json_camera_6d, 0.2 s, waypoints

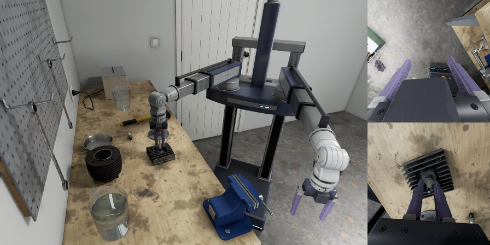R -116 107 1080, -1 86 50, -100 0 -2, 20. L 417 308 743, -1 86 50, -97 -13 20, 80. Camera 1569, 1 -87 -50
{"right": {"position": [-0.116, 0.107, 1.080], "rotation": [0.013, 0.502, -0.865, -1.000, 0.001, -0.015], "gripper": 0.020}, "left": {"position": [0.417, 0.308, 0.743], "rotation": [-0.235, 0.487, -0.841, -0.972, -0.128, 0.197], "gripper": 0.080}}

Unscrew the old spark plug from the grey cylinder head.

{"right": {"position": [-0.116, 0.107, 1.081], "rotation": [-0.489, 0.435, -0.756, -0.872, -0.250, 0.421], "gripper": 0.020}, "left": {"position": [0.417, 0.307, 0.743], "rotation": [-0.247, 0.486, -0.839, -0.969, -0.129, 0.210], "gripper": 0.080}}
